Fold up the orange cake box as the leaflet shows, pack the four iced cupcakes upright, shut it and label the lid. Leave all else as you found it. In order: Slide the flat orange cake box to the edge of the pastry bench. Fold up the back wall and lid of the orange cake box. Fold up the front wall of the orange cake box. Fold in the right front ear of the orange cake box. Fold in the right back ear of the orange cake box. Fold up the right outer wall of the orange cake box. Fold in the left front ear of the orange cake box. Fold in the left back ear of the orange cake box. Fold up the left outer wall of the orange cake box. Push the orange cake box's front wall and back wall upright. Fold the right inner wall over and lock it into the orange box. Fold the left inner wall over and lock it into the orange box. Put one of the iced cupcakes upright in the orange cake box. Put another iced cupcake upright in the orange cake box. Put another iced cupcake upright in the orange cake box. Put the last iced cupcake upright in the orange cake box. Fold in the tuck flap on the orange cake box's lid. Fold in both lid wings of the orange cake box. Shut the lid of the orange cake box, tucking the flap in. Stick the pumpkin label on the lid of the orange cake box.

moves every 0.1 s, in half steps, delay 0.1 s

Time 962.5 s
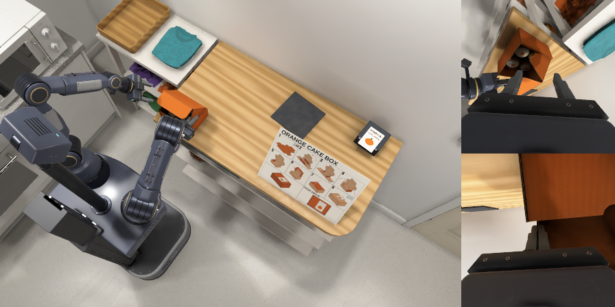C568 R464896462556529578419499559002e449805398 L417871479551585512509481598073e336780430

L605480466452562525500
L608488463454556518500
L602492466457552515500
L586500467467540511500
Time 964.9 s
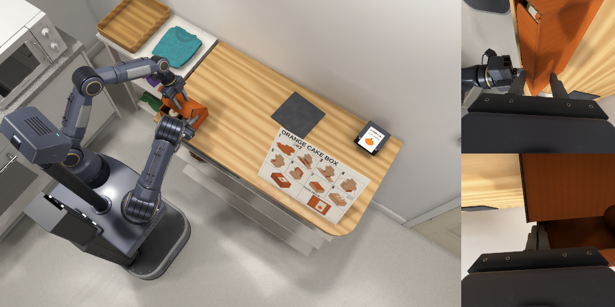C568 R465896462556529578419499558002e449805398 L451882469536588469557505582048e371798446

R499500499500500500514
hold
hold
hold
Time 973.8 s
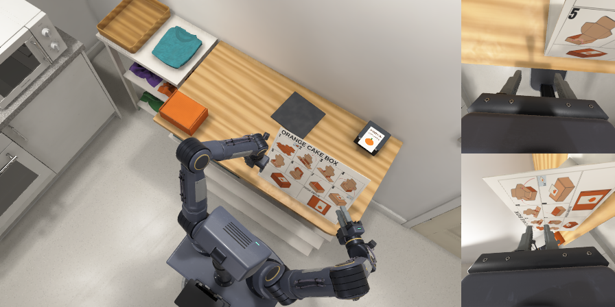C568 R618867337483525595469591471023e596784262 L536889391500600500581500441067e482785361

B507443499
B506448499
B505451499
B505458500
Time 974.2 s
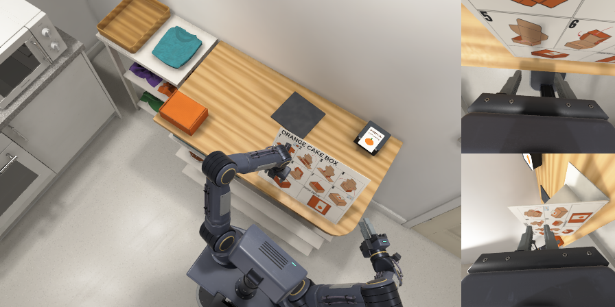C568 R639867325483525595469591471023e615784251 L556889380500600500581500441067e501785350

B505462500
B504468500
B503474499
B502480500
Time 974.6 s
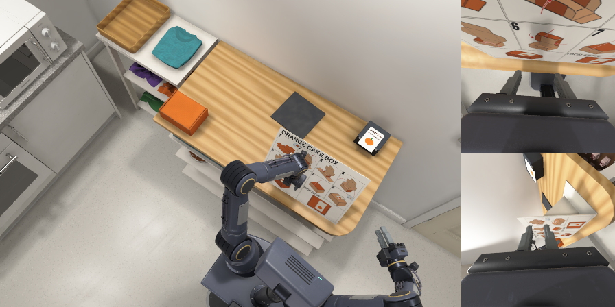C568 R652867317483525595469591471023e627784244 L569889372500600500581500441067e513785343

B501486500
B501492500
hold
hold
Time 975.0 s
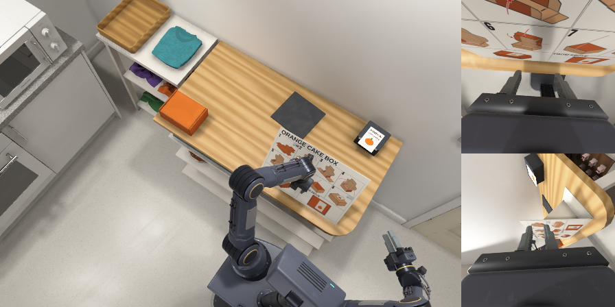C568 R656866315483525595469591471023e631784242 L573889369500600500580500441067e517785341

hold
hold
hold
R514502553501498499500
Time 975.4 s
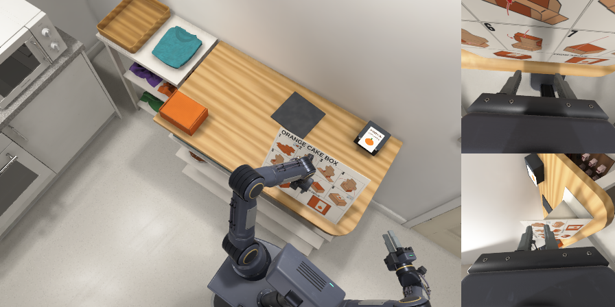C568 R656866315483525595469591471023e631784242 L573889370500600500580500441067e516785341

R531506608504498496500
R540508641506496494500
R542508640506496494500
R540506635506498494500
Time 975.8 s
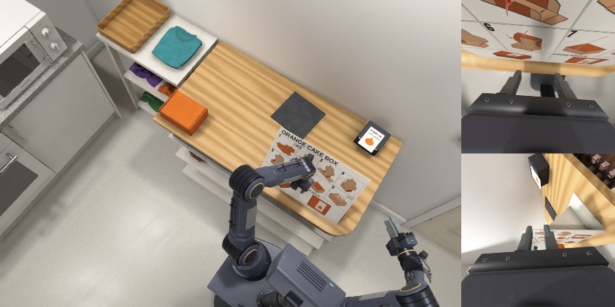C568 R662868336481523596472592473023e639790258 L573889370500600500580500441067e517785341

R538508635506498494500
R535514635504498496500
R528522639506498494500e523564597
R517536633506498494500e517572597
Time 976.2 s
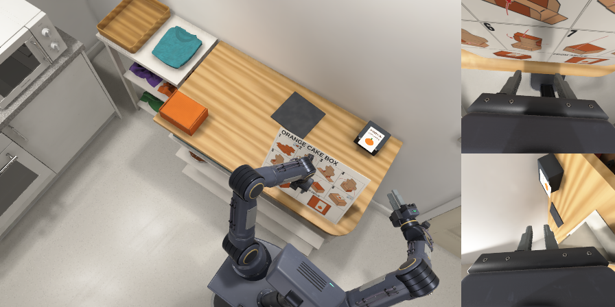C568 R670871364479520596476594475023e645801276 L573889370500600500580500441067e516785341

R505548633506498494500
R497560630506498494500
R490564620506498494500
R488554592
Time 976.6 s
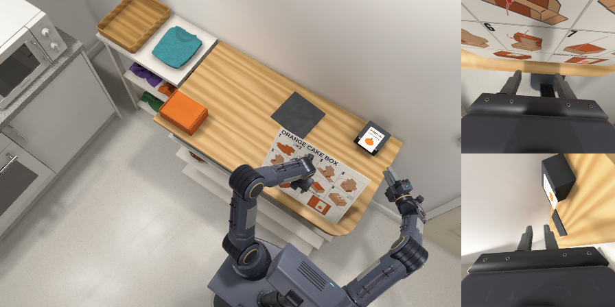C568 R671881391477517596480595478023e647819294 L573889370500600500580500441067e516784341

R490538562503500497500
R495516532
hold
hold
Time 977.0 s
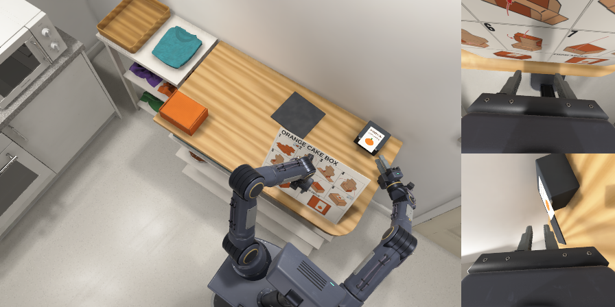C568 R670888403477516596482596480023e647827299 L573889370500600500580500441067e516784341

hold
R497520508506500494500
R494540520512500489500
R491554525513500488500
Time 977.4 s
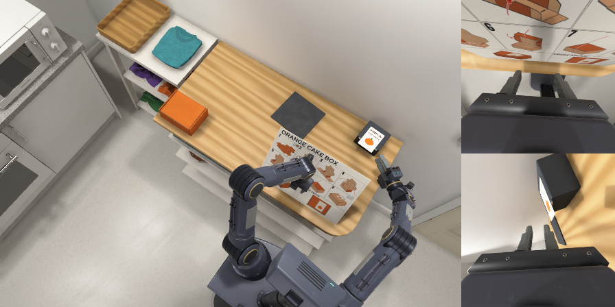C568 R669891404477514596484597482023e648831301 L573889370500600500580500441067e516784341

R492548527513500488500
R491538534512500489500
R488524542512500492500
R486510546509500495500
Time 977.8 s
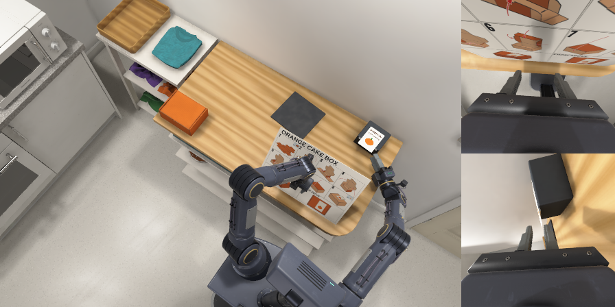C568 R668900411478508597492599490023e648844306 L573889370500600500580500441067e516784341

R488506542
R492500527501502499500
hold
hold
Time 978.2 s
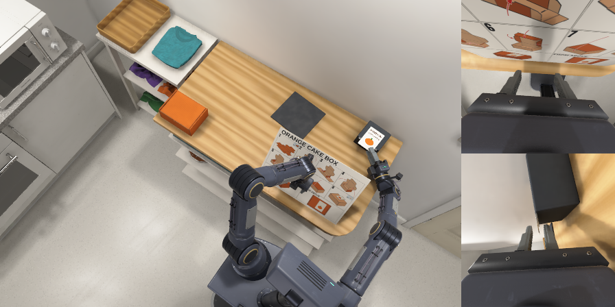C568 R666901418479505598494600493023e646849309 L573889370500600500580500441067e516784341

R500498497500500500478
R500498497
hold
hold
hold
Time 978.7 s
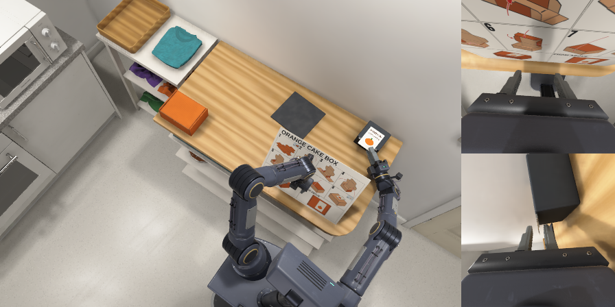C568 R666901418479505598494600493007e646849308 L573889370500600500580500441067e516784341

hold
hold
hold
R499482499
R500454494496500501500
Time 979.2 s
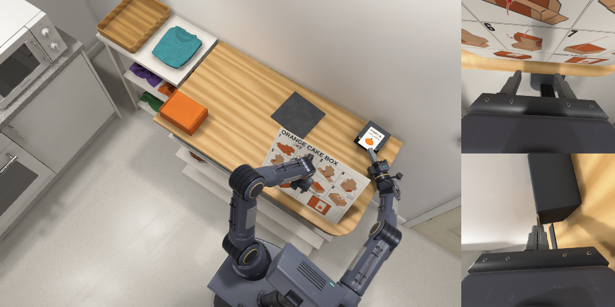C568 R666900418479505598494600493000e646849308 L573889370500600500580500441067e516784341

R506412483
R516388465
R534388443499498501500
R549402423497496503500
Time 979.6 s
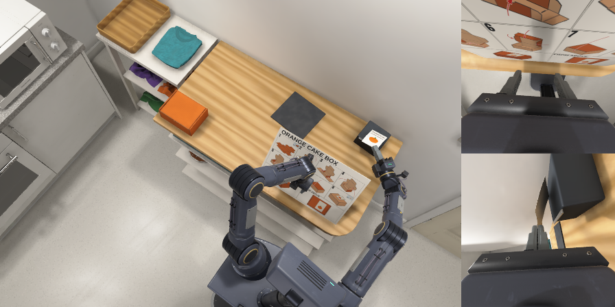C568 R668883414479506598493599492000e646830302 L573889370500600500580500441067e516784341

R550412411496496504500
R541406406
R522402407497496503500e489416439
R504398411497496503500
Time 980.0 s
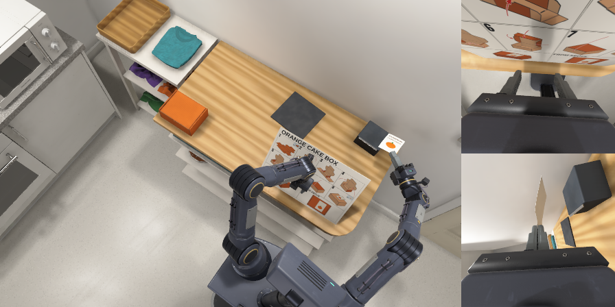C568 R678864396477508597491599490000e647813289 L573889370500600500580500441067e516784341

R487396413497496503500
R475398410497496503500
R463410403496496504500
R453426396496496504500
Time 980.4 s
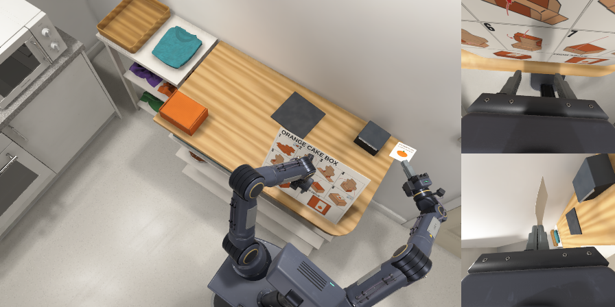C568 R676844378475510596489599487000e640796273 L573889370500600500580500441067e516784341

R442448387497496503500
R435468382496496501500
R429480379496494501500
R428486381497494503500
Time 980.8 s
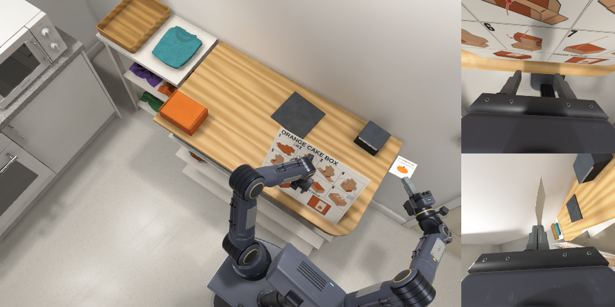C568 R664835355473512595487598484000e630784252 L573889370500600500580500441067e517784341

R429488382497496503500
R433490389497496503500
R450492415496496501500
R466496444
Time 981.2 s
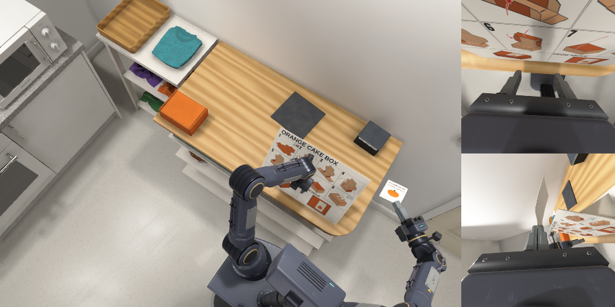C568 R651833332470513595486597482000e620780231 L573889370500600500580500441067e517785341

R484498474
R492500491
hold
hold
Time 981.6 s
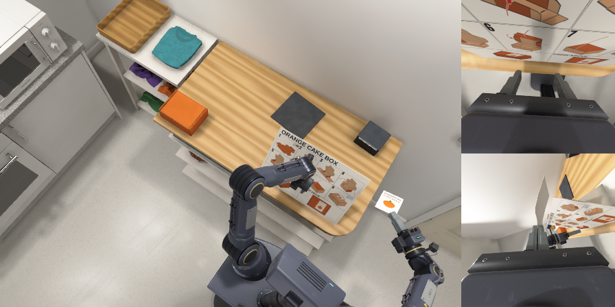C568 R648832327470514594486597480000e618780228 L573889370500600500580500441067e517785341

hold
hold
B500501500
B499505500
B499511500
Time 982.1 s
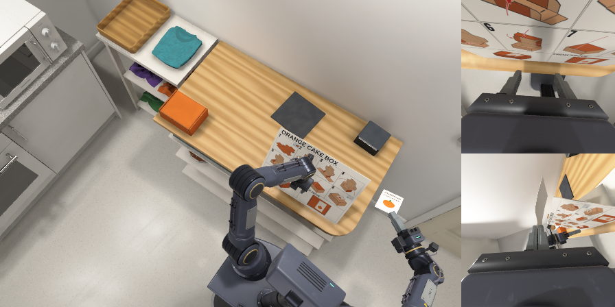C568 R648832327469514594486597481000e617780228 L573889370500600500580500441067e516785342

B498518500
R494498500500500500500 B498524501
B497529501
B496534501
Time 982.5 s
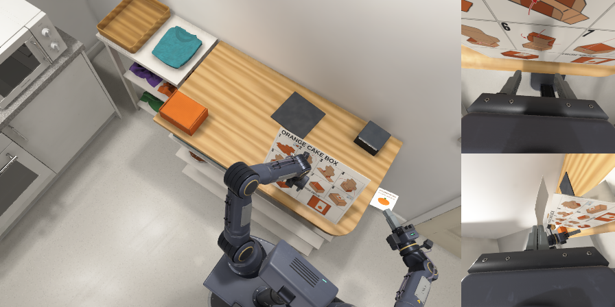C568 R641832331469514594486597481000e609780233 L566889374500600500581500441067e508784346

B495540500
B495546501
B495551501
B494555501
